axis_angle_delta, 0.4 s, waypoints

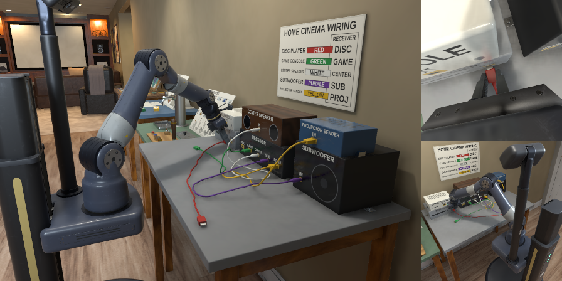R 620 260 41, 46 -1 -89, -1 -100 0, 20. Base. Camera 31 -1000 420, 36 89 -26, 93 -38 -1

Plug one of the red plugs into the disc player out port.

position: 1.6 0.0 0.2; rotation: -0.34 -0.94 0.01 0.9; gripper: 0.0
base: 0.0 0.0 0.0
